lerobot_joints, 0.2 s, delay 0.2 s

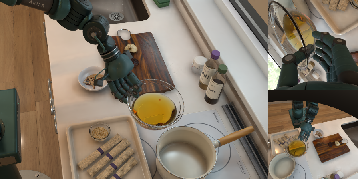R joints -5 15 115 31 23 -147, 569 -107 177, 41 -43 -81, -55 59 -59, 1, tips 0 -8 142, 35 6 146, 12 12 146, -12 11 146, -35 5 145. Camera 357 -766 999, 20 62 -76, 97 -24 6
{"j1.pos": -5.4, "j2.pos": 14.5, "j3.pos": 114.7, "j4.pos": 30.7, "j5.pos": 23.2, "j6.pos": -146.9, "grip.pos": 1, "thumb_x.pos": 0.0, "thumb_y.pos": -8.1, "thumb_z.pos": 142.4, "index_x.pos": 34.5, "index_y.pos": 5.8, "index_z.pos": 145.6, "middle_x.pos": 11.5, "middle_y.pos": 11.7, "middle_z.pos": 146.2, "ring_x.pos": -11.5, "ring_y.pos": 11.5, "ring_z.pos": 146.3, "little_x.pos": -34.5, "little_y.pos": 5.3, "little_z.pos": 145.4}

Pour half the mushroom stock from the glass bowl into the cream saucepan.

{"j1.pos": 2.3, "j2.pos": 12.0, "j3.pos": 114.2, "j4.pos": 24.4, "j5.pos": 26.0, "j6.pos": -153.5, "grip.pos": 0, "thumb_x.pos": 0.0, "thumb_y.pos": 10.5, "thumb_z.pos": 131.9, "index_x.pos": 34.5, "index_y.pos": -3.8, "index_z.pos": 141.3, "middle_x.pos": 11.5, "middle_y.pos": -2.3, "middle_z.pos": 140.2, "ring_x.pos": -11.5, "ring_y.pos": -1.9, "ring_z.pos": 140.8, "little_x.pos": -34.5, "little_y.pos": -4.2, "little_z.pos": 141.1}
